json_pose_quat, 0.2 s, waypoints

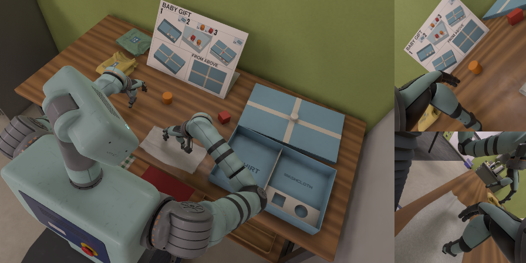R 411 -3 37, 0 0 -100, 5 100 0, 62, tips 13 2 104, 18 76 105, 4 77 105. L 488 213 98, -1 0 -100, -100 0 1, 81, tips 13 11 103, 18 -89 104, 4 -90 106. Base. Camera -87 -298 994, 51 21 -83, 47 -88 7
{"right": {"position": [0.411, -0.003, 0.037], "rotation": [0.002, -0.025, -1.000, -0.001], "gripper": 0.062, "thumb": [0.013, 0.002, 0.104], "index": [0.018, 0.076, 0.105], "middle": [0.004, 0.077, 0.105]}, "left": {"position": [0.488, 0.213, 0.098], "rotation": [0.005, 0.706, -0.708, -0.004], "gripper": 0.081, "thumb": [0.013, 0.011, 0.103], "index": [0.018, -0.089, 0.104], "middle": [0.004, -0.090, 0.106]}, "base": [0.000, 0.000, 0.000]}

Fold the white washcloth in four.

{"right": {"position": [0.410, -0.002, 0.034], "middle": [0.004, 0.078, 0.106]}, "left": {"position": [0.490, 0.214, 0.098], "rotation": [-0.002, 0.707, -0.707, 0.001], "thumb": [0.013, 0.010, 0.103], "index": [0.018, -0.090, 0.104]}}
